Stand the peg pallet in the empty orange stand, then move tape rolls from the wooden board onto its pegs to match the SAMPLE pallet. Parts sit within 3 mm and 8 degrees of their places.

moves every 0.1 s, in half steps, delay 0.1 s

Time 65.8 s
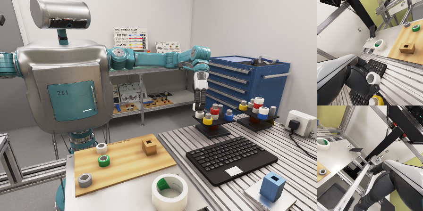C523 R389528351500600500543500410096t515488623i521606624m504606625e312509375 L544571426500600500498500600033t515478624i523430625m506430626e517539513

L600496541502492499500e503500485
L600500541500492500500e504502476
L600504541500494497500e506512462
L595514537500496497500
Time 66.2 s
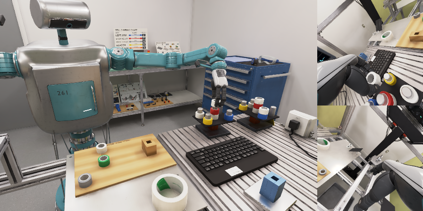C523 R389528351500600500543500410096t515488623i521606624m504606625e312509375 L563570434499600500494500600033t515478624i523430625m506430626e518539510

L585520535502496499500
L557526524
L530528512
L514518505
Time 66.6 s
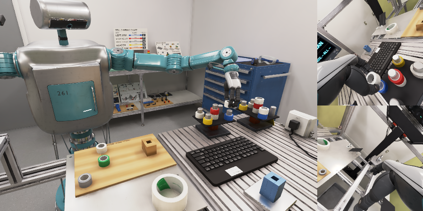C523 R389528351500600500543500410096t515488623i521606624m504606625e312509375 L578576441499600500492500600033t515478624i524430625m506430626e519541498

hold
hold
hold
L502506499
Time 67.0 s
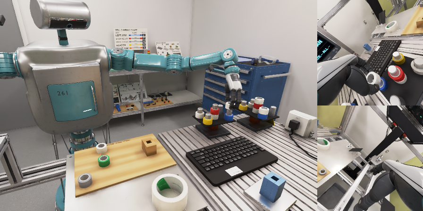C523 R389528351500600500543500410096t515488623i521606624m504606625e312509375 L579577441500600500492500600033t515478624i523430625m506430626e519541497

L503512498
L500518497
L499524498
L500528500
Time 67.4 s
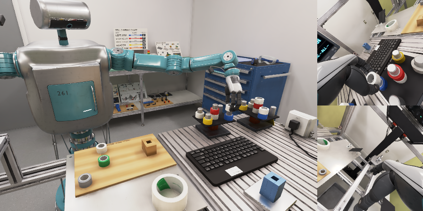C523 R389528351500600500543500410096t515488623i521606624m504606625e312509375 L579580440500600500492500600033t515478624i523430625m506430626e519542497

L500528500t500489498i500504499m500505498
L500518500t500496500i500502500m500502500
L500508500t500501500i500499500m500499500
Lt500501500i500499500m500499500
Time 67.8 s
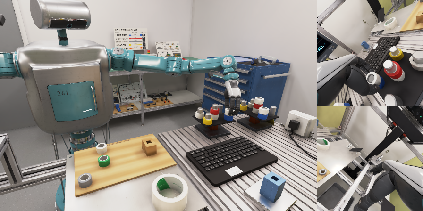C523 R389528351500600500543500410096t515488623i521606624m504606625e312509375 L579584441500600500492500600035t515479625i524429625m506429626e519544498

Lt500502500i500498500m500498500
Lt500502500i500497500m500498500
Lt500505500i500495500m500493500
Lt500504500m500495500
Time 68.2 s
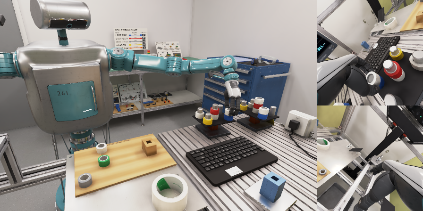C523 R389528351500600500543500410096t515488623i521606624m504606625e312509375 L579584441500600500492500600039t515481625i524427625m506427626e519544498

Li500497500
L500498500
L497484500i500499500
L490468497
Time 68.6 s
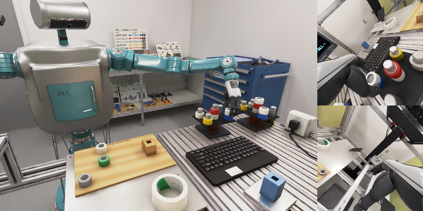C523 R389528351500600500543500410096t515488623i521606624m504606625e312509375 L579583440500600500492500600047t515485625i524423625m506422626e519544498

L468450492498502501500
L445440485498504501500
L423446479500508500500t500499500
L408460473500510500500
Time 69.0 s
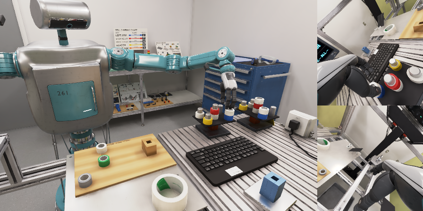C523 R389528351500600500543500410096t515488623i521606624m504606625e312509375 L568572437501600500495500600047t515485625i524423625m506422626e518541506

L399476472501514502500
L397486471500518503500
L395494470498520501500
L395498470498522501500
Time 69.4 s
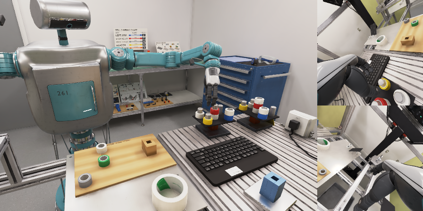C523 R389528351500600500543500410096t515488623i521606624m504606625e312509375 L546568431501600500506500600046t515484625i524423625m506422626e517537515

L395502470500524503500
L395504470500524503500e500500500
L395508470498526501500e503504488
L398508470498528501500e504514482
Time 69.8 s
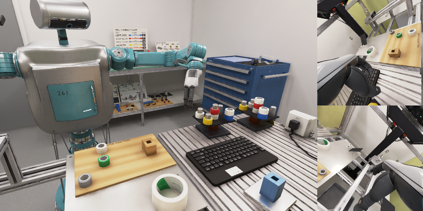C523 R389528351500600500543500410096t515488623i521606624m504606625e312509375 L527569426501600500522499598046t515484625i524423625m506422626e516537515

L398512470500528503500e505524471
L398516470500528503500e506528462
L398518470500530500500e506532455
L398518470500530500500
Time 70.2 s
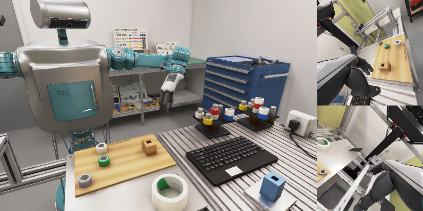C523 R389528351500600500543500410096t515488623i521606624m504606625e312509375 L502572419500600500544499590046t515484625i524423625m506422626e518543507

L398520470498528501500
L399522472498526501500
L399524472500524500500
L399526472501524502500
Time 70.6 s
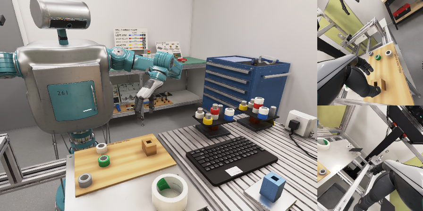C523 R389528351500600500543500410096t515488623i521606624m504606625e312509375 L480577412501600500561500579046t515484625i524423625m506422626e517552494

L401528471500522500500
L401532471498520501500
L402536472498516501500
L405540473500514500500
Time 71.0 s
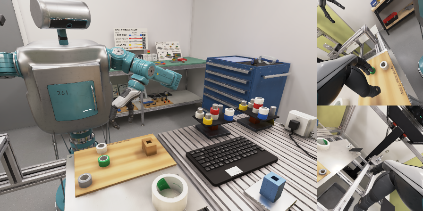C523 R389528351500600500543500410096t515488623i521606624m504606625e312509375 L458584406500600500572500569046t515484625i524423625m506422626e512560478

L412546475500512500500
L423550479498508501500
L449544487498504501500
L474534492
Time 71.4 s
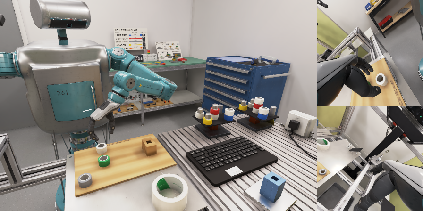C523 R389528351500600500543500410096t515488623i521606624m504606625e312509375 L443593402500600500577500564046t515484625i524423625m506422626e506567469

L490520497
hold
L500500500
hold
L500502500
L500512500
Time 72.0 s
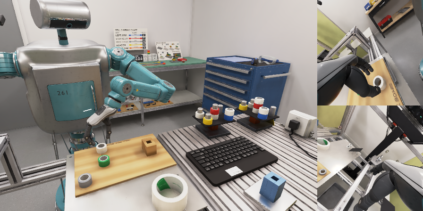C523 R389528351500600500543500410096t515488623i521606624m504606625e312509375 L441596401500600500577500564046t515484625i524423625m506422626e504570468

L500526500
L500538500
L500542500t500497500i500503500m500504500
L500532500t500495500i500505500m500506500
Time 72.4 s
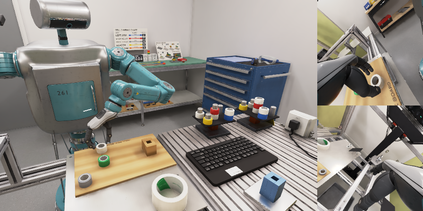C523 R389528351500600500543500410096t515488623i521606624m504606625e312509375 L441602401500600500577500564046t515484625i524423625m506422626e503573470

L500518500t500495500
Lt500495499i500505500m500506499
L500502500t500495499i500505500m500506499
Lt500501500i500505500m500501500
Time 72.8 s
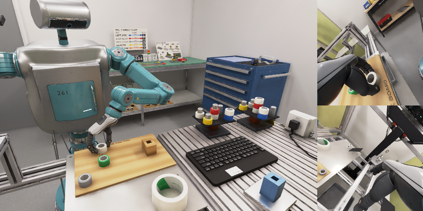C523 R389528351500600500543500410096t515488623i521606624m504606625e312509375 L441606401500600500577500564036t515479624i524428625m506428626e503573471

Lt500499500i499500500m500501500
L500496500t500493499i499501500m500503499
L504484502t501486498i499503499m500505498
L514466505t501485497i500505499m500506498
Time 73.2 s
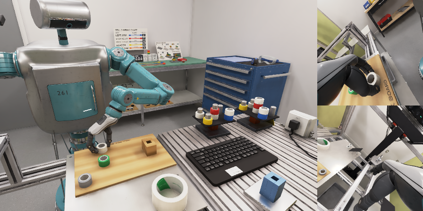C523 R389528351500600500543500410096t515488623i521606624m504606625e312509375 L441605401500600500577500564035t515479624i523429626m506429626e503573470

L537446512500498500500i500507498m500508497
L560432522
L579434527500494500500
L589442532500490500500i499506499m499508498
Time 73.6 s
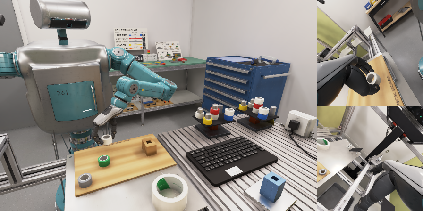C523 R389528351500600500543500410096t515488623i521606624m504606625e312509375 L448595404500600500576500565033t515478624i524430625m507429625e508567474

L594448533503488500500e536446569
L597452533503486500500
L600456534500484500500
L601462535500482500500
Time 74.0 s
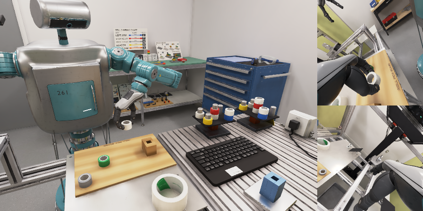C523 R389528351500600500543500410096t515488623i521606624m504606625e311509375 L471582412500600500569500572033t516478624i524430625m506430625e516554493

L601466535502482499500
L604466536502480499500
L604468536500480500500
L604472536500480500500
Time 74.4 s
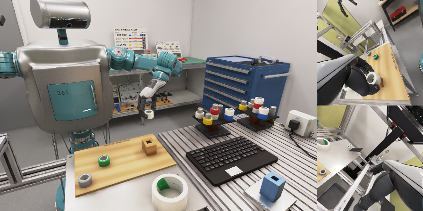C523 R389528351500600500543500410096t515488623i521606624m504606625e311509375 L493574420500600500558500582033t516478624i524430625m506430625e518543508

L604474536502478499500
L605476537502478499500
L605478537500480500500
L605480537500482500500
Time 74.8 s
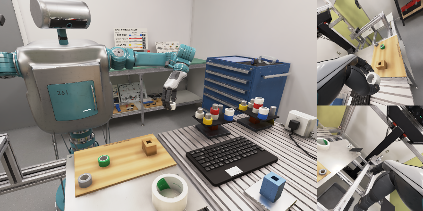C523 R389528351500600500543500410096t515488623i521606624m504606625e311509375 L516569427500600500544500590033t516478624i524430625m506430625e516536516

L605482537502482499500
L607486536502484499500
L607490536502486499500
L607496536502488499500
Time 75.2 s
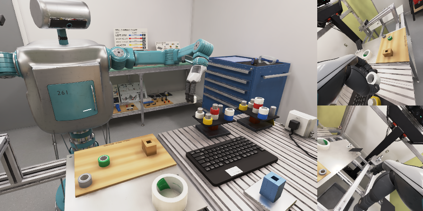C523 R389528351500600500543500410096t515488623i521606624m504606625e311509375 L539565435499600500533501594033t516478624i524430625m506430625e516536516

L604506536500490497500
L596516532500492497500
L566526522502496499500
L534528511
